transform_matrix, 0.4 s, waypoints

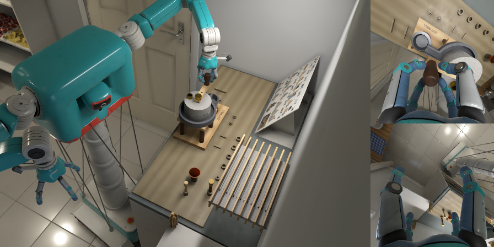R 328 -360 372, 0 0 -100, 0 100 0, 126, tips 0 -73 123, 72 0 123, 0 72 123, -72 0 123. L 355 410 292, 1 0 -100, 99 -10 1, 37, tips 0 25 123, 25 0 123, 0 -25 123, -26 0 123. Base. Camera 952 -543 1279, -39 52 -76, 79 61 1
right matrix: -1.000 -0.001 -0.004 0.328 -0.001 1.000 0.001 -0.360 0.004 0.001 -1.000 0.372; gripper: 0.126; thumb: 0.000 -0.073 0.123; index: 0.072 0.000 0.123; middle: 0.000 0.072 0.123; ring: -0.072 0.000 0.123
left matrix: 0.104 0.995 0.009 0.355 0.995 -0.104 -0.003 0.410 -0.002 0.010 -1.000 0.292; gripper: 0.037; thumb: 0.000 0.025 0.123; index: 0.025 0.000 0.123; middle: 0.000 -0.025 0.123; ring: -0.026 0.000 0.123
base: 0.000 0.000 0.000

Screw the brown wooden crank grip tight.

right matrix: -1.000 -0.001 -0.005 0.327 -0.001 1.000 0.002 -0.360 0.005 0.002 -1.000 0.372
left matrix: -0.719 0.695 0.006 0.355 0.695 0.719 0.005 0.411 -0.001 0.008 -1.000 0.291; gripper: 0.038; index: 0.026 0.000 0.123; middle: 0.000 -0.026 0.123
